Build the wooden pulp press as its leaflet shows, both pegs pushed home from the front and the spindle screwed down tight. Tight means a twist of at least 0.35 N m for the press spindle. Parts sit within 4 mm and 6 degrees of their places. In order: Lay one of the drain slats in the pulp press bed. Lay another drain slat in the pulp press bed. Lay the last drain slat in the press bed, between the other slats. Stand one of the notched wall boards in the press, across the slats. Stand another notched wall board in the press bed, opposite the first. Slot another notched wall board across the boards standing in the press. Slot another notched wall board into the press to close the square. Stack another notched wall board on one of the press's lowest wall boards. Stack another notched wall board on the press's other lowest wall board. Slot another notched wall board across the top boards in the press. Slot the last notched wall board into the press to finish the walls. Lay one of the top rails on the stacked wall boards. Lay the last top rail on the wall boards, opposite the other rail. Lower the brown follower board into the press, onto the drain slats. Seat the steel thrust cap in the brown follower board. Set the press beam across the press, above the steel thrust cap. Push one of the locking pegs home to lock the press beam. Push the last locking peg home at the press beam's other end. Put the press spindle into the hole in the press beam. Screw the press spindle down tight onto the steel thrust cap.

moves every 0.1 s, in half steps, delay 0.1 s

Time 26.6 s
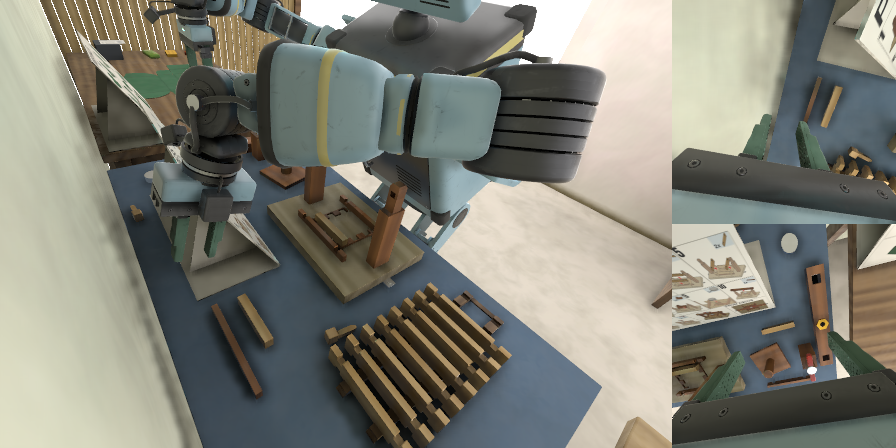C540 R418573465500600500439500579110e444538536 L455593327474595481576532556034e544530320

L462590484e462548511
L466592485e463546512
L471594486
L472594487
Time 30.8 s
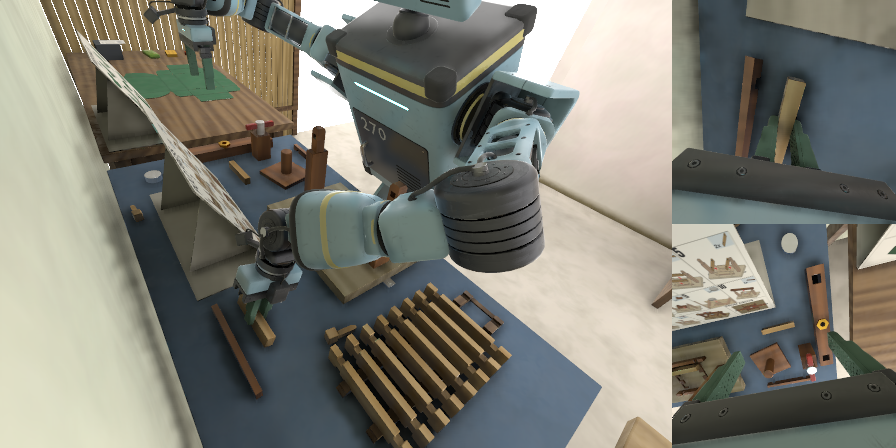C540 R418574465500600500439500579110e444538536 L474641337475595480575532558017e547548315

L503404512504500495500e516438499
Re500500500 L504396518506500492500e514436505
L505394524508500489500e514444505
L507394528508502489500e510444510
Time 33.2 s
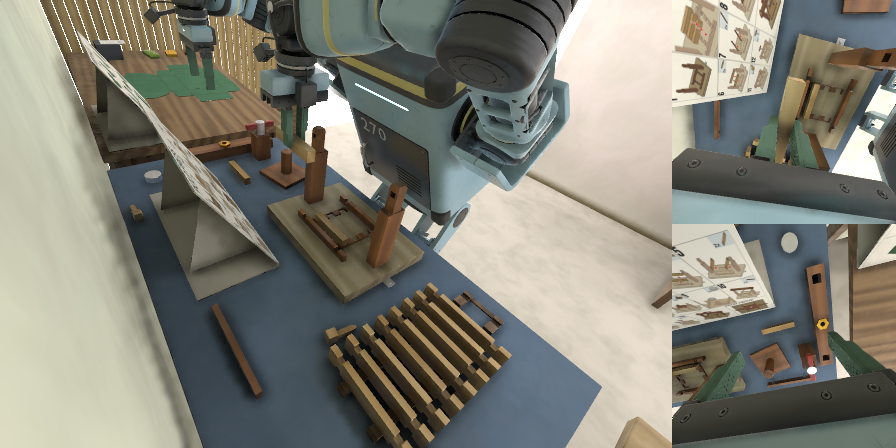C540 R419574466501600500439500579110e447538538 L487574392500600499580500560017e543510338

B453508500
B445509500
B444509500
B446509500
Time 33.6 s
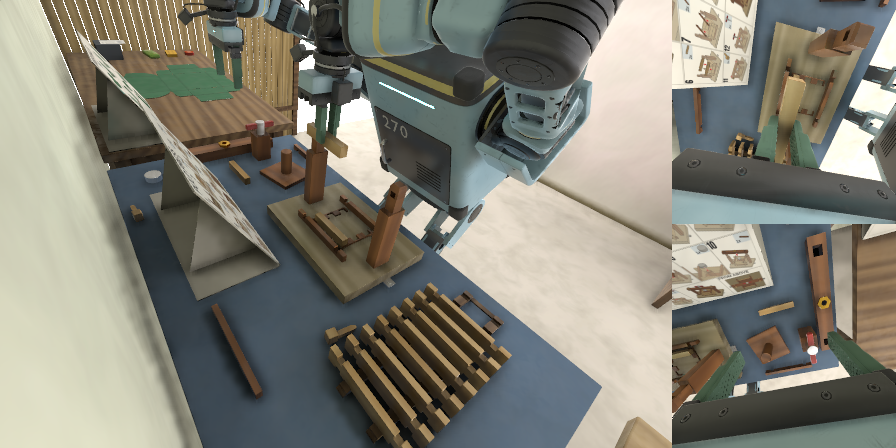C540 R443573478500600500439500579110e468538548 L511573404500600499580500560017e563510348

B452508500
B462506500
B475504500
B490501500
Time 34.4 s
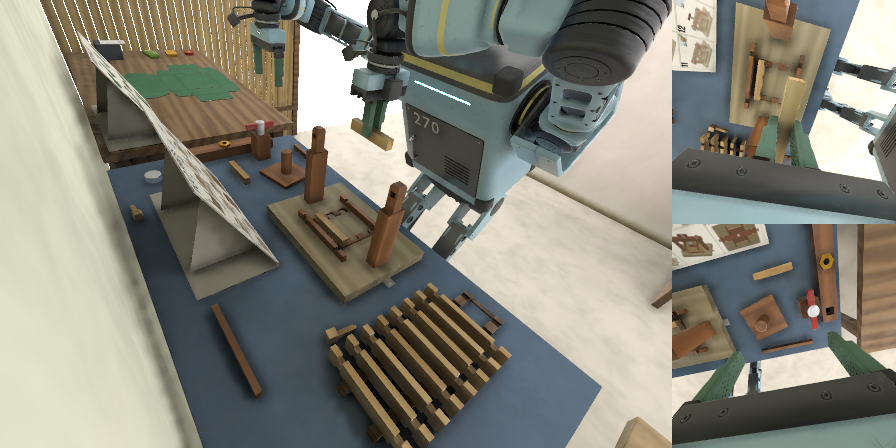C540 R457574486500600500439500579110e483538556 L525574412500600499580500560017e579510356

hold
hold
hold
hold
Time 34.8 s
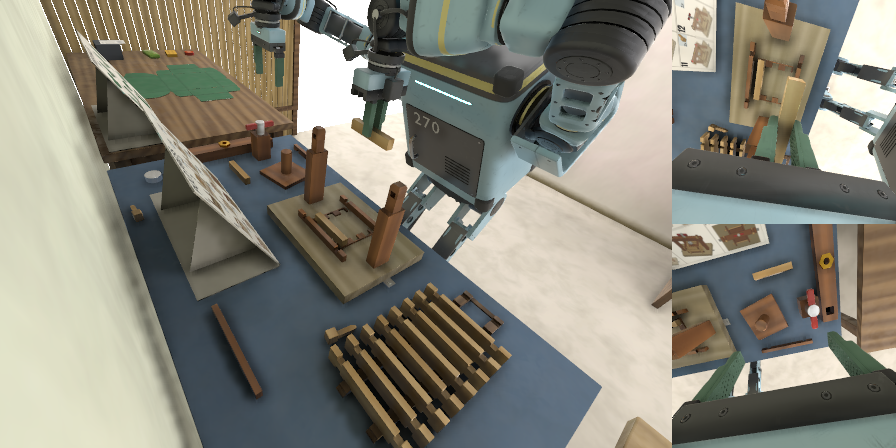C540 R458573486500600500439500579110e484538557 L526573412500600499580500560017e579510356

hold
Le504490505
Le511472516
L500500503e515460524
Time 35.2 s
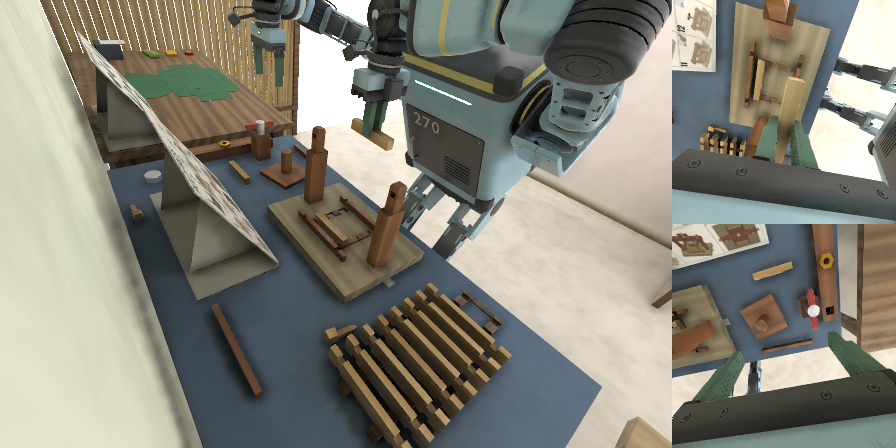C540 R458573486500600500439500579110e484538557 L526573412500600499580500560017e580507358

Le516458529
Le516460529
Le510474520
hold
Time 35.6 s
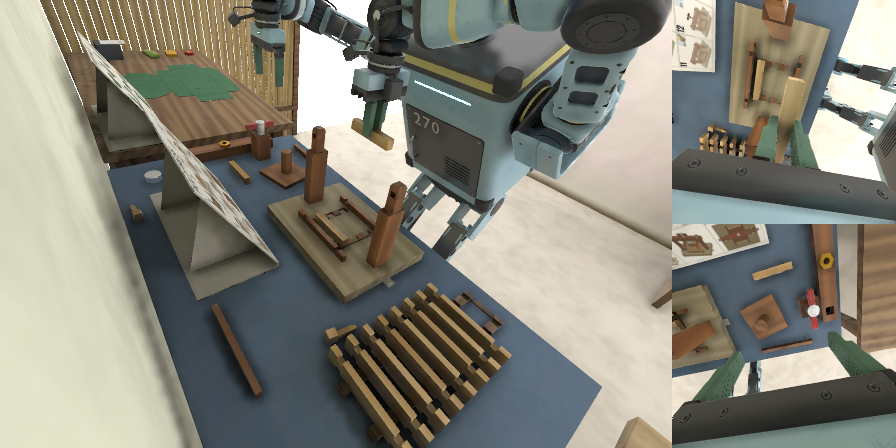C540 R458573486500600500439500579110e484538557 L526573412500600499580501560017e583499364

hold
L500532500e485526484
L500568497e468556469
L498590499e463566470
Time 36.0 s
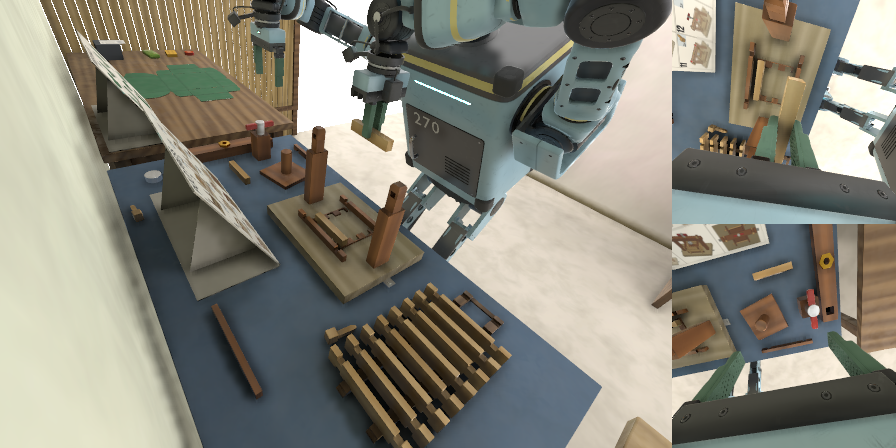C540 R458573487500600500439500579110e484538557 L526578412500600499580500560017e579505360

L498600499e465556484
L502606501e465548496
L500604503e464548501
L499604502e465546504
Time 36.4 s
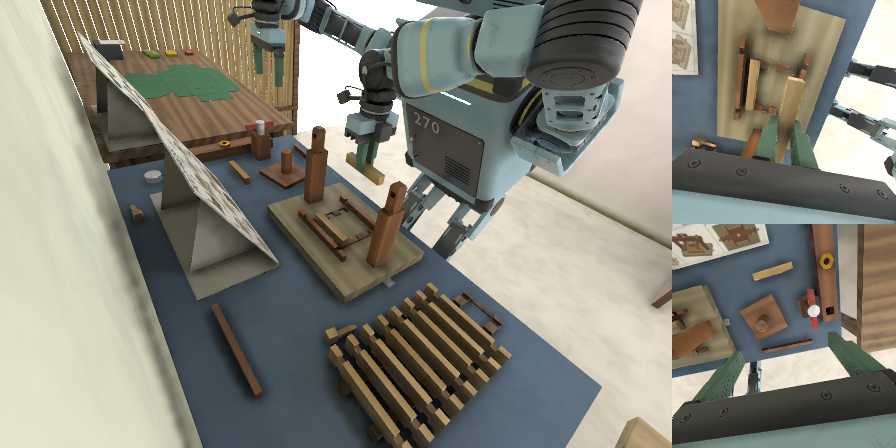C540 R458574486500600500439500579110e484538557 L526601412500600499580500560017e571517359

L500604500e465548506
L500600500e467552508
L500594500e470554507
L500574500e477542508
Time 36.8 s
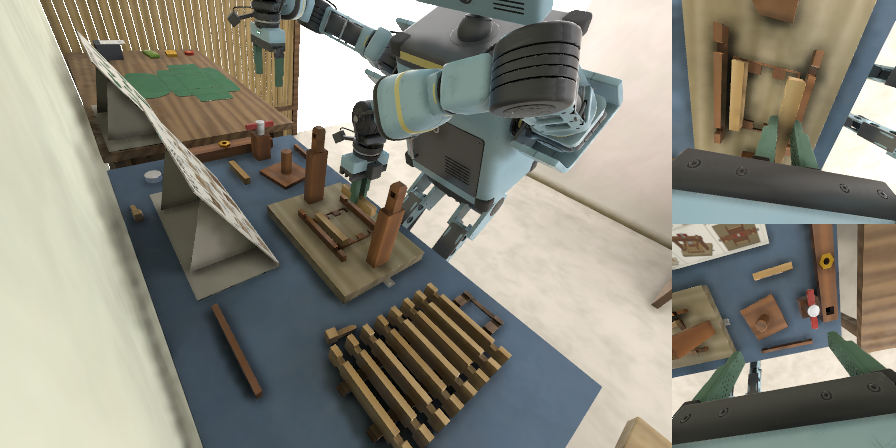C540 R458574486500600500439500579110e484538557 L526624412500600499580500560017e564528360

L502550501e484528508
L502526501e493514502
Le498500503
hold
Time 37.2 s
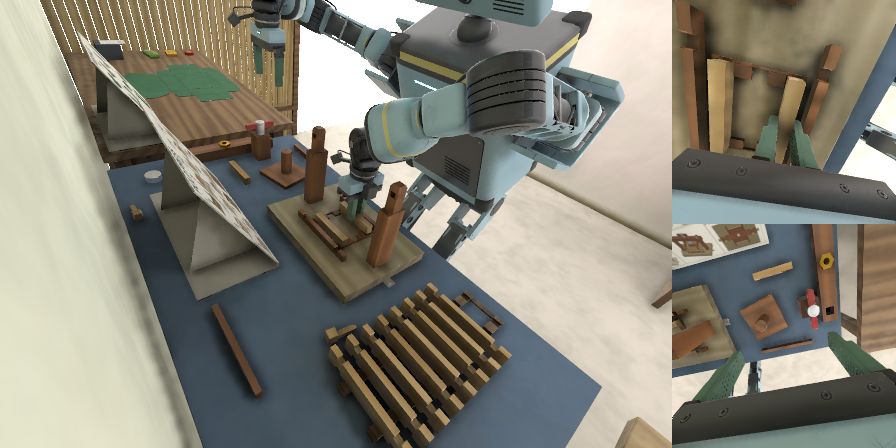C540 R458573486500600500439500579110e484538557 L526633412500600499580500560017e561532361

hold
hold
L498500499
L500504497
L501508498
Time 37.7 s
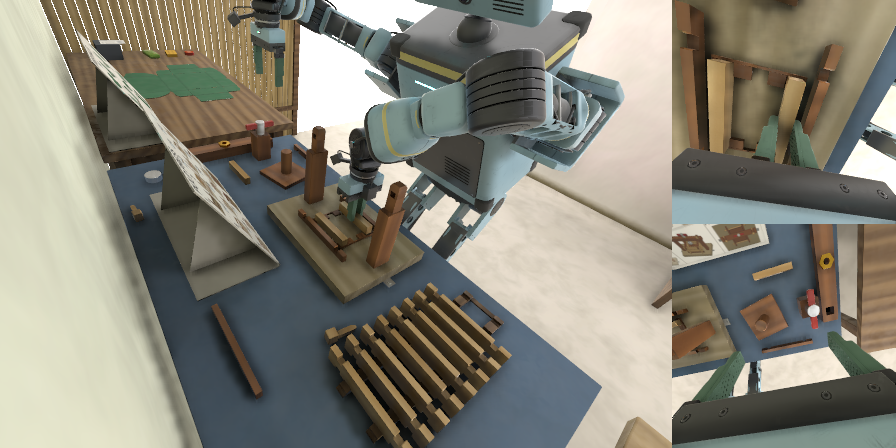C540 R458573486500600500439500579110e484538557 L526633412500600499580500560017e561532361

L500510500
L500510500
L500506500
L500500500
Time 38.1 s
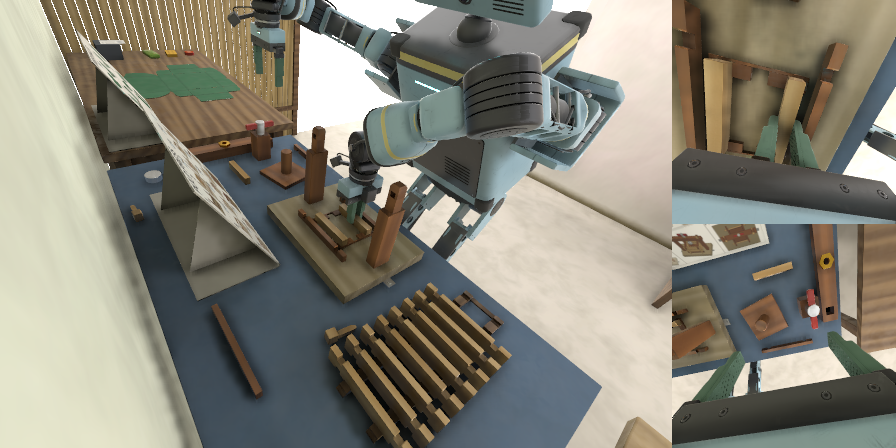C540 R458573486500600500439500579110e484538557 L526635412500600499580500560017e561533362

hold
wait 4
L500500500500500500511
hold
hold
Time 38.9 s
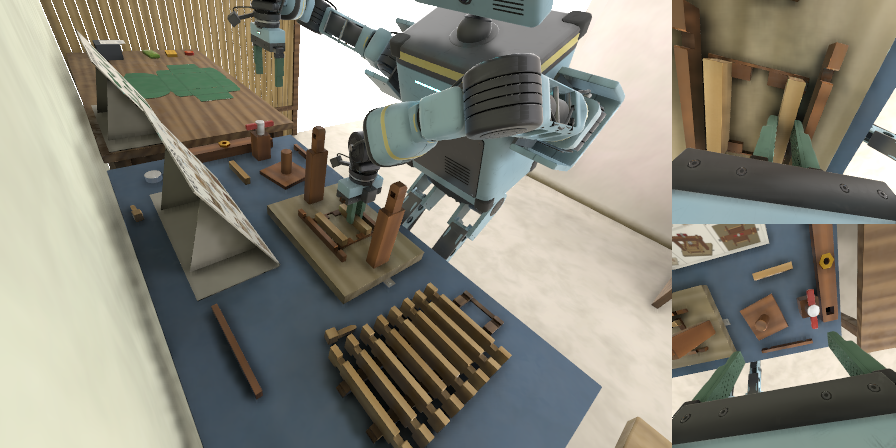C540 R458573486500600500439500579110e484538557 L526635412500600499580500560028e561533362

hold
R476508482500502500460 L500466497
R454516465500506500460 L501428496
R456524465500518500460 L507408488
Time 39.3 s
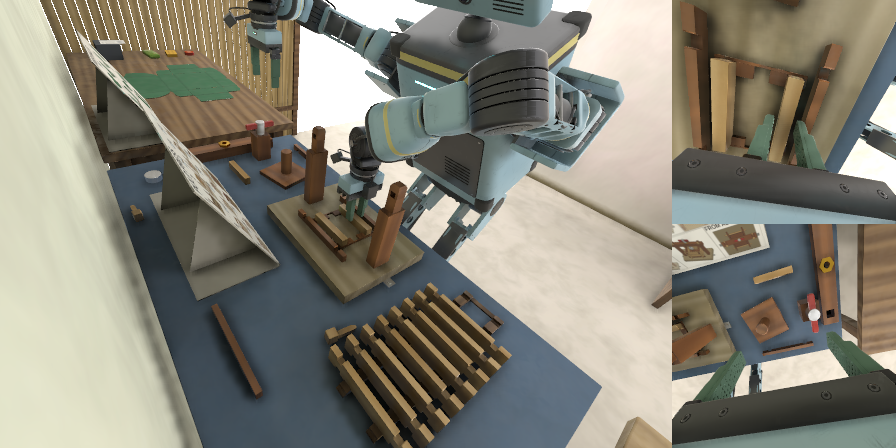C540 R453575483500600500441500580093e481537552 L526627412500600499580501560028e564529360

R466530472500530500460 L515402476e550442473
R473534480499536502460 L521402466e560442470
R476536482499536502474 L526406459e568448466
R478540483500536500500 L529408454501500498500e574456465
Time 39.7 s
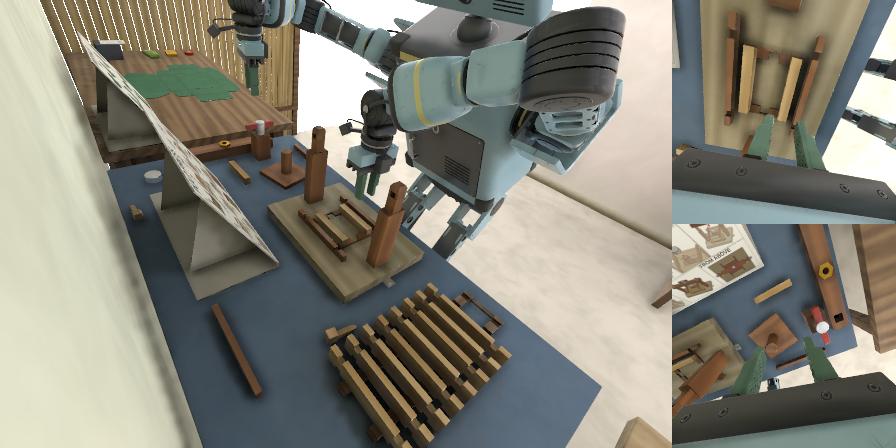C540 R447582477500600500463500593038e478537547 L531606405500600499580501560028e577517353

R479542484500536500500 L529408452e577462468
R482542487499536502500 L529408452e576480462
R486542489499536502500 L529410454e568500459
R486544489500536500500 L532410451e566512459
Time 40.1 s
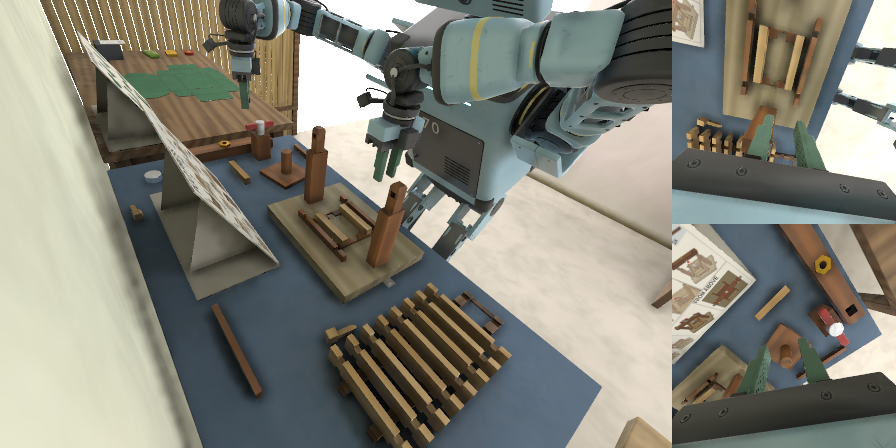C540 R442593474500600500494500600038e476539544 L538582393500600500580500560028e594512345

R486546489500536500500 L534416445e562520461
R486544489500536500500 L539432434e567526460
R487544490499536502500 L546452422e576522465
R489546492499536502500 L552476414e584526468
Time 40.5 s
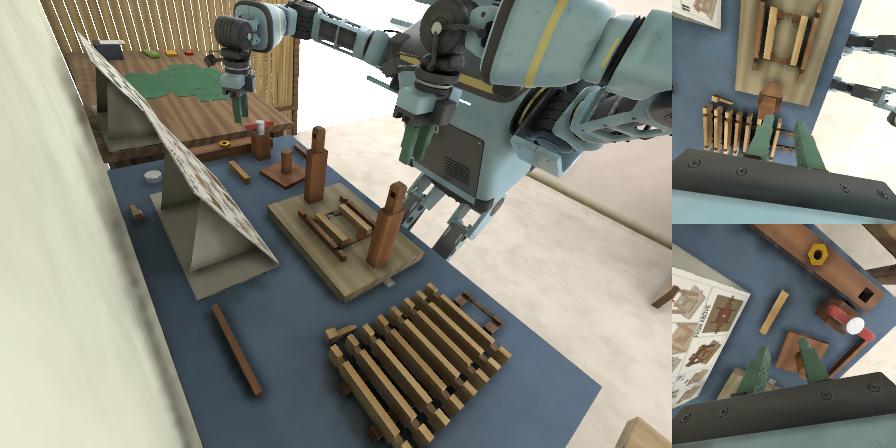C540 R439602472500600500518500598038e475541541 L546570380500600500580500560028e610517336

R489544492500536500500 L557492410e588530473
R489546492500536500500 L558500409498498499500e587534478
R489544492499536502500 L558500409e585536484
R490546493500534500500 L557502410e581538488
